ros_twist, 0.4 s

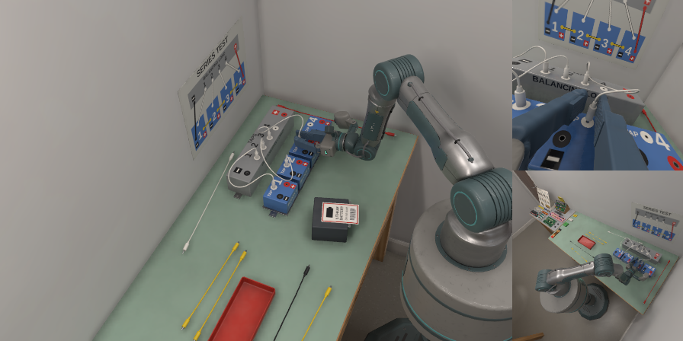R 693 -256 97, 98 14 -17, 14 -99 0, 18. Camera -12 893 1447, 41 -52 -75, -83 -56 -7

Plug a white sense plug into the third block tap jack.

twist: {linear: {x: 0.012, y: 0.002, z: -0.001}, angular: {x: -0.08, y: 0.57, z: 0.00}}
gripper: {position: 0.018}
